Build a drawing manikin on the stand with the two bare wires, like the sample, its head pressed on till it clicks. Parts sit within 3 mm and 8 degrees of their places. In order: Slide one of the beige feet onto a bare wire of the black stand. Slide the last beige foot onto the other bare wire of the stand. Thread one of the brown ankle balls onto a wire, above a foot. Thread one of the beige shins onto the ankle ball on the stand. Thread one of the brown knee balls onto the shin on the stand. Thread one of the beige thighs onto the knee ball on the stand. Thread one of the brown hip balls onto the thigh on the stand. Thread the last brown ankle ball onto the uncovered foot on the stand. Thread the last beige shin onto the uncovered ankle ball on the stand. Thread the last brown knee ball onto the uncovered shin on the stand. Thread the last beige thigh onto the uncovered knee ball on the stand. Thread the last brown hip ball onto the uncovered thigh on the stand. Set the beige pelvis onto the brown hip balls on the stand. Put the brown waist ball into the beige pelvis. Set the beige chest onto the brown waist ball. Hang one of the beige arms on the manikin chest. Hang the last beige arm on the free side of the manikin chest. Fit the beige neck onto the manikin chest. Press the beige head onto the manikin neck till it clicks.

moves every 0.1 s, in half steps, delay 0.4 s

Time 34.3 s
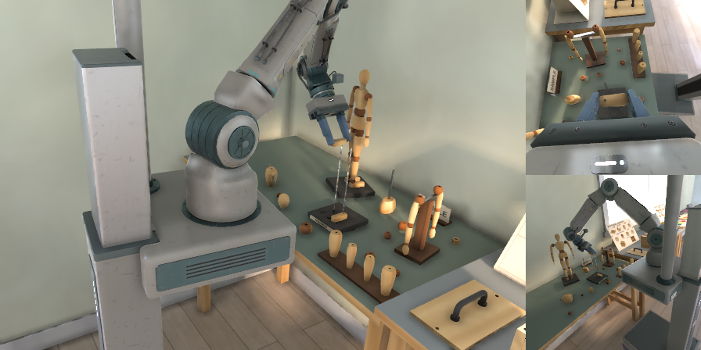C525 R559614558535578449418500443052e533515518

hold
hold
hold
R500530500
R500562500
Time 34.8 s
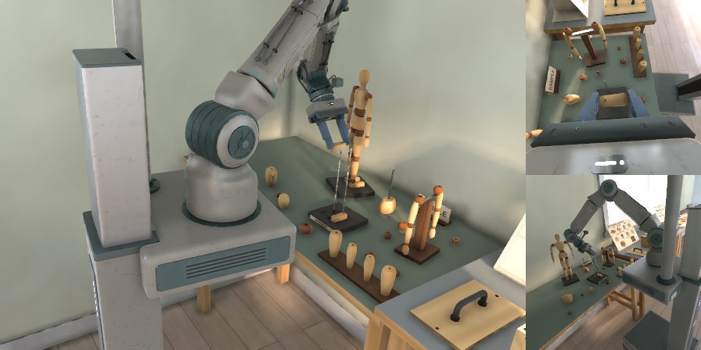C525 R559617558535578449418500443052e534516519

R500588500e526552532
R500596500
R500602498
R500604500
R500604500
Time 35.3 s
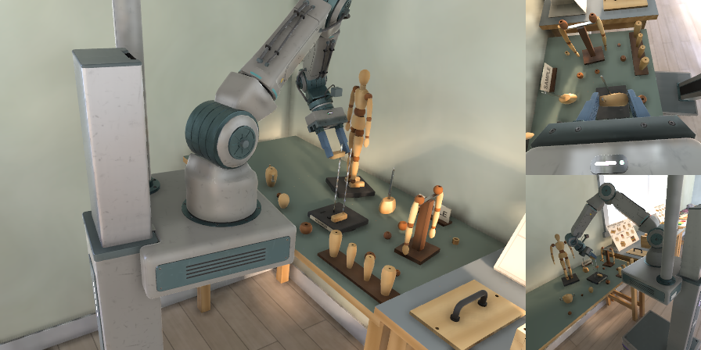C525 R559626558535578448417500444052e536519522

R500602500
R498594500
R500582500
R500558500
R500536500
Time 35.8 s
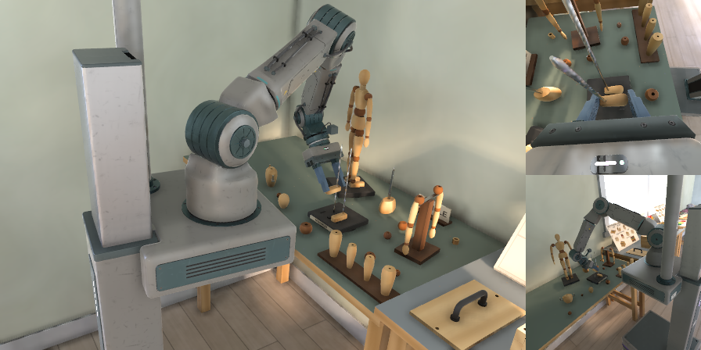C525 R559653558535578448417499444051e542537531

R500516500
hold
hold
R500500500500500500500
hold
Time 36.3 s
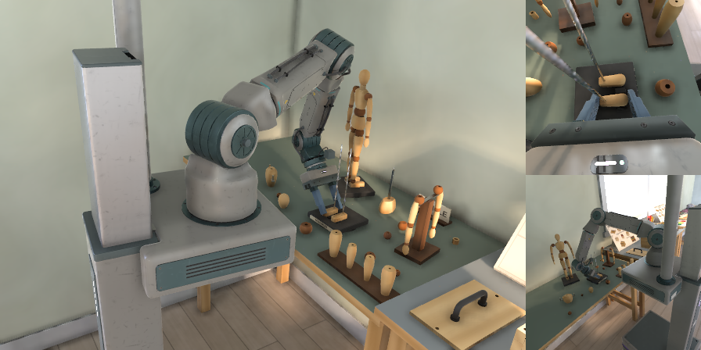C525 R559669558535578448418499443051e543551537

hold
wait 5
R500500500500500500510
R500500500500500500507
hold
hold
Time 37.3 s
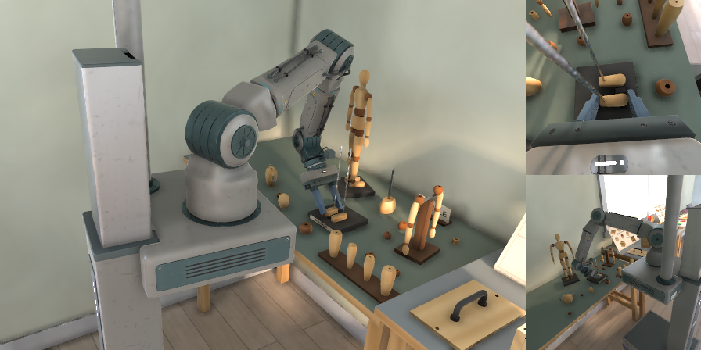C525 R559669558535578448418499443051e543551537

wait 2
R489480514
R477462532500498498482
R463452554502488498500
R456454565500478500500
R460468566500470500500
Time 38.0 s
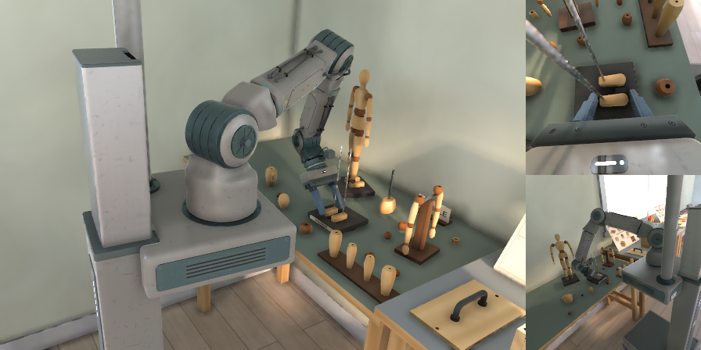C525 R559669558535578448418499443058e543551537

R466488558500464500500
R469498555500460500500
R467500553500460500500
R467500551502462500500
R466502546502462500500
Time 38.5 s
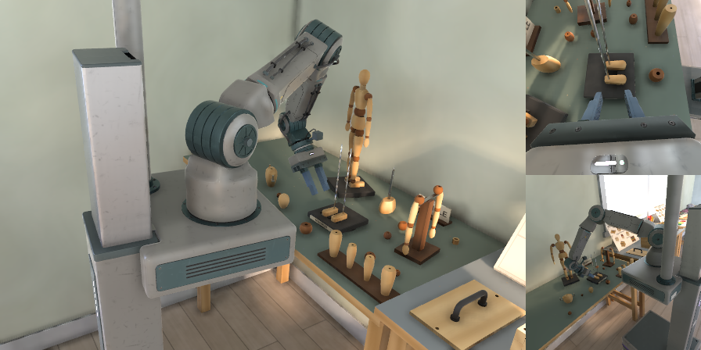C525 R550658571542578454426500432040e535546541

R465504542500460500500
R460506537500460500500
R457508530502462500500
R457510522502462500500
R452514515500460500500
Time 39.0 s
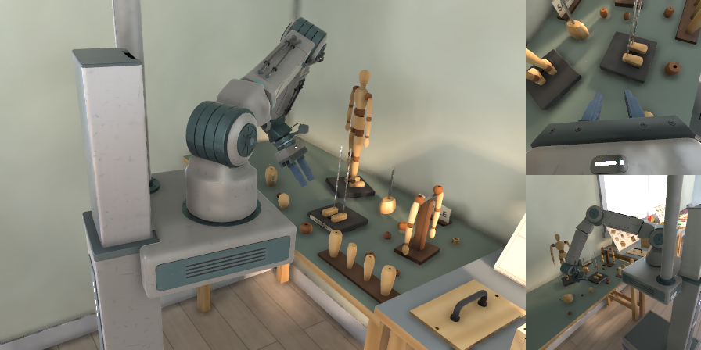C525 R542658585555579472454500411040e527546546

R450516506500460500500
R447520500500462500500
R452524496502464500500
R466530497500470500500
R482532500500480500500
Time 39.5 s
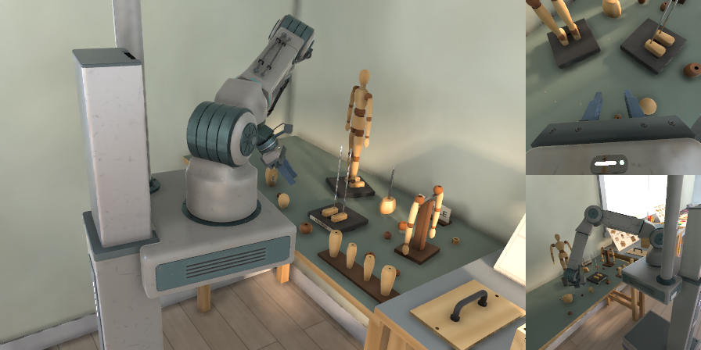C525 R531661592561579494489500401040e520545549

R492522500500490502500
R498508500
hold
hold
hold
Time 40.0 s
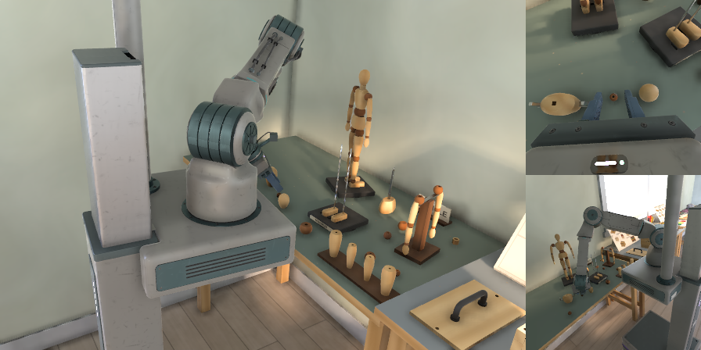C525 R520668593561579512518501402040e514546551

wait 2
R508512502
R516524503500500498500
R518528504
R514522503
R506512501
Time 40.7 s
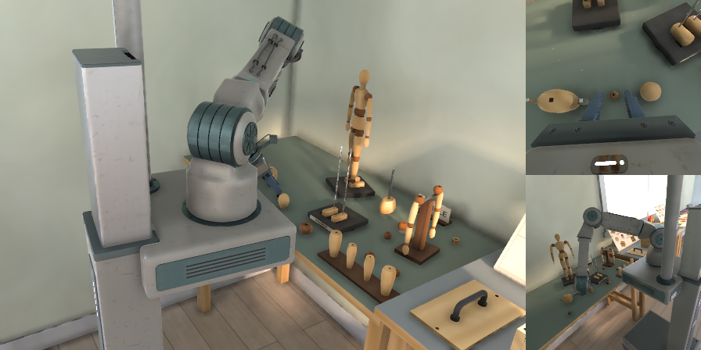C525 R520669593560579512519501402040e515547552

R502506500
R500500500
hold
R500498500498500500468
R500500500
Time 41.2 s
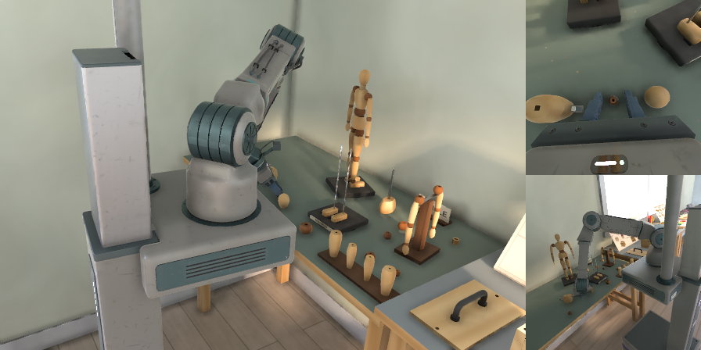C525 R523674593561579512519501402040e516551553

hold
hold
hold
hold
R500474498
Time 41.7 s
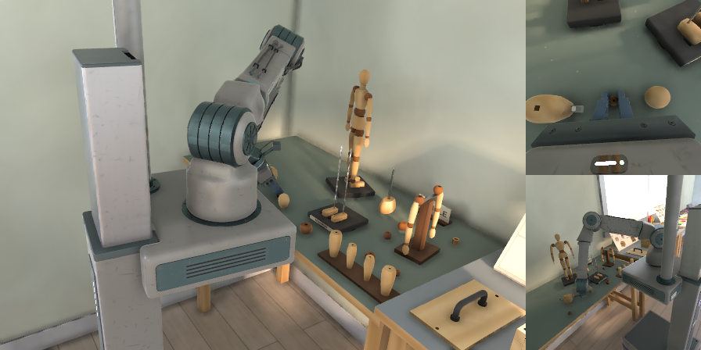C525 R523674593561578512519500402016e515551553

R505446497500498500500
R514420491502494500500
R522408482500490500500
R527400477500488500500e522408441
R529398475500488500500
R531400476500488500500
R531400476500486500500
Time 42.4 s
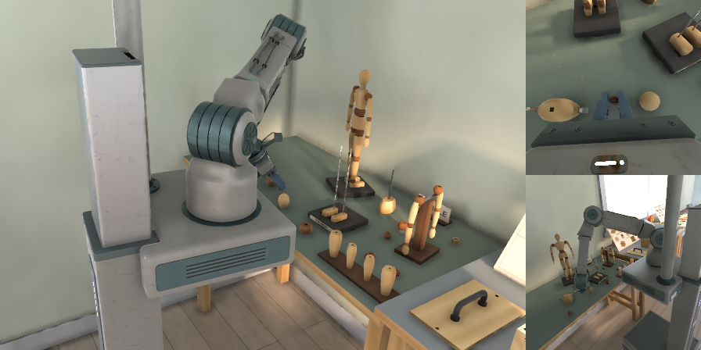C525 R524665592560579514521500402016e516542549

R534402474500486500500
R539406469500486500500
R544412464500488500500
R551418459500486500500
R561430451498486500500
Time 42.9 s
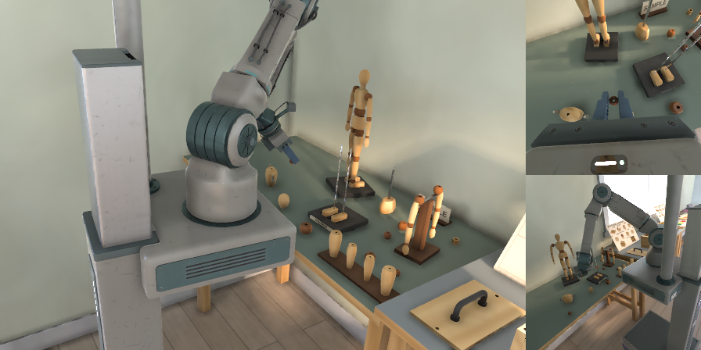C525 R532638586558579521533501406016e520518531

R568444444500486500500
R573460439500486500500
R578472434500486500500
R580482435500488500500
R576490438500488500500
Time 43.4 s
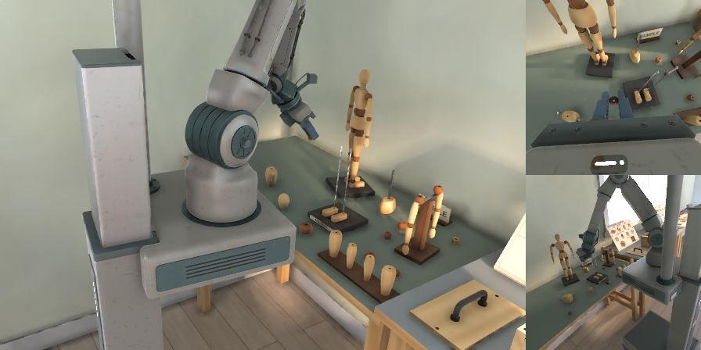C525 R544616576555579528545500411016e517499507

R554508454500492500500e526500471
R532524472500496500500
R515522489
R504510499500498500500
R498500500
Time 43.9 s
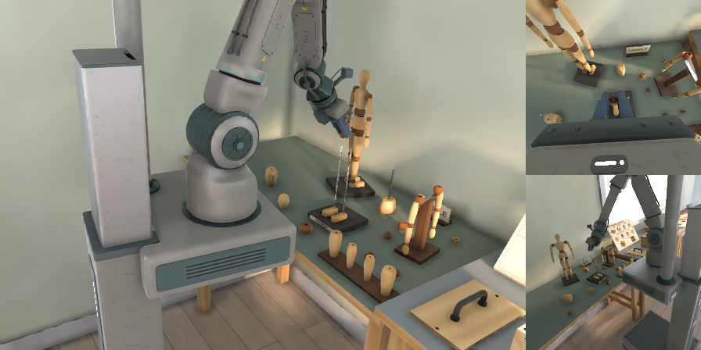C525 R564609559551579535556501417016e515492490

hold
hold
hold
hold
R500502500
